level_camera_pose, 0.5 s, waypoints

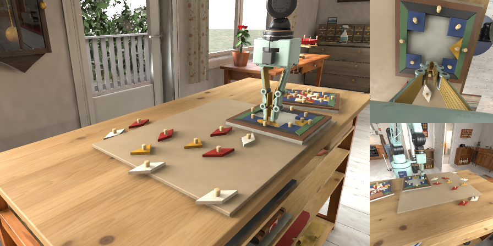R 282 303 901, 1 100 0, 74 0 -68, 11. Camera 1198, -1 35 94, 100 2 0
R571576475501600500574500432011

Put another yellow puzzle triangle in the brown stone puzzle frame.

R570578475500600500574500432000
